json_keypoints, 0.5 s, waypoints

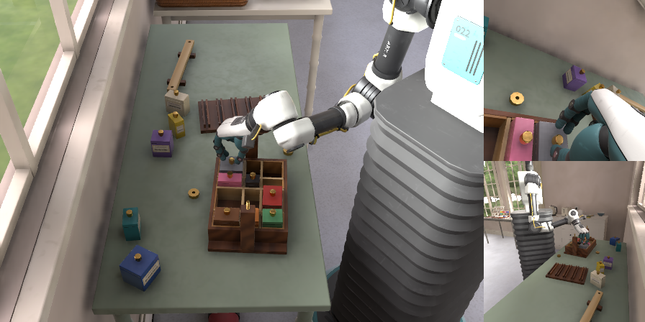R 341 -377 100, 1 -6 -100, 42 -91 5, 21, tips 15 29 124, 23 65 125, 7 65 125, -10 39 65, -22 39 59. Base. Camera 899 412 1030, -43 -57 -70, -80 60 0
{"arm": {"points": [340.8, -370.1, 219.4, 332.8, -358.0, 98.5, 350.2, -395.5, 100.7], "thumb": [15.4, 28.6, 124.2], "index": [23.4, 64.8, 125.4], "middle": [6.8, 65.2, 125.3], "ring": [-9.8, 39.5, 65.2], "little": [-21.5, 39.1, 59.5]}, "base": [0.0, 0.0, 0.000]}

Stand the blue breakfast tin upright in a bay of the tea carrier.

{"arm": {"points": [522.9, -310.6, 238.6, 509.9, -303.9, 117.7, 545.6, -325.4, 119.8], "thumb": [15.4, 28.1, 124.2], "index": [23.8, 65.0, 125.4], "middle": [6.8, 65.3, 125.3], "ring": [-9.8, 40.2, 65.6], "little": [-21.4, 38.9, 59.0]}}
